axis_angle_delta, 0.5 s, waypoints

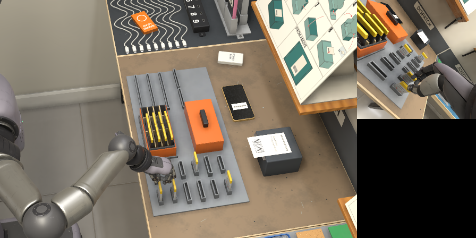R 480 -183 99, 1 0 -100, 100 -1 1, 12, tips 12 30 105, 18 58 107, 3 51 105, -9 32 49. Base. Camera 309 -1100 1433, 15 64 -76, 98 -20 3

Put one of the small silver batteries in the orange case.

position: 0.0 -0.3 -1.3; rotation: -0.78 0.63 -0.01 0.3; gripper: 1.2; thumb: 0.0 -0.3 -0.1; index: 0.2 -0.6 -0.2; middle: 0.2 0.1 0.0; ring: 0.0 0.2 0.6
base: 0.0 0.0 0.0
